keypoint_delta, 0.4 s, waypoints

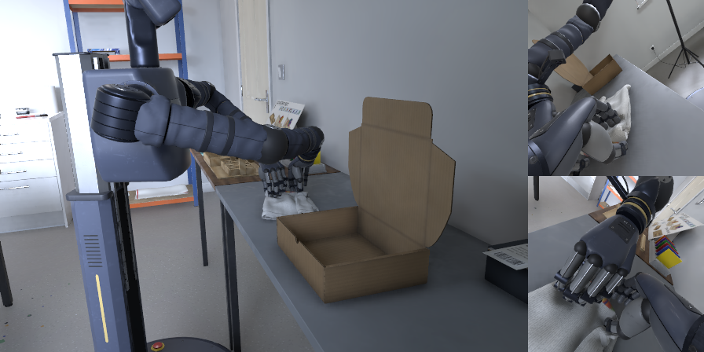R 96 401 1326, 0 100 0, -27 0 96, 35, tips 15 21 124, 21 71 125, 4 71 125, -13 72 122, -27 73 109. L 5 403 1307, 7 97 -25, -27 26 93, 34, tips 15 -22 124, 21 -71 125, 4 -71 125, -13 -72 121, -27 -74 109. Base. Camera 433, -1 25 97, 100 4 0

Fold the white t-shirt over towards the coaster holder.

R500498500499500505502500496t500502500i500500500m500500500r500500500l500500500 L498500508501499497499502505t500500500i500500500m500500500r500500500l500500500 B500500500
